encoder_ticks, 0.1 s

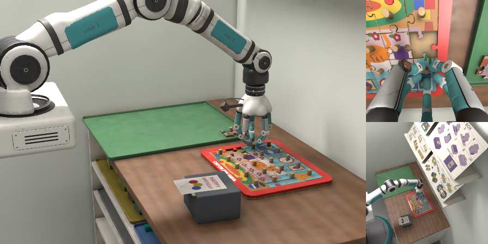R joints -9 62 63 0 55 -25, 737 107 804, 0 0 -100, 83 56 0, 24, tips 0 -20 147, 19 -6 147, 12 16 147, -12 16 147, -19 -6 146. Torso joints 662. Base. Camera -10 -1254 1423, 33 88 -34, 93 -36 0
1947,2758,2762,2048,2672,1764,24,0,-20,147,19,-6,147,12,16,147,-12,16,147,-19,-6,146,662,0,0,2048

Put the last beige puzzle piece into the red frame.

1923,2749,2747,2048,2698,1794,24,0,-20,147,19,-6,147,12,16,147,-12,16,147,-19,-6,146,662,0,0,2048
